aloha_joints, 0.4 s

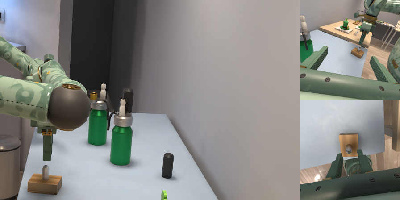R joints 91 31 -90 124 -132 109 72, 362 -90 968, 1 0 -100, -24 -97 0, 36. L joints 107 73 -124 112 -11 51 -128, 420 183 1049, 9 -98 -19, -100 -9 -1, 104. Torso joints 329. Base. Camera 129 -1329 1457, 37 89 -25, 93 -36 9
[1.861, 1.269, -2.168, 1.958, -0.195, 0.897, -2.231, 0.94, 1.596, 0.547, -1.579, 2.167, -2.299, 1.907, 1.252, 0.32, 0.329, 0.000, 0.000, 0.000]

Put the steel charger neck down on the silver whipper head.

[1.861, 1.269, -2.168, 1.957, -0.195, 0.897, -2.231, 0.94, 1.595, 0.549, -1.588, 2.168, -2.300, 1.901, 1.233, 0.32, 0.329, 0.000, 0.000, 0.000]
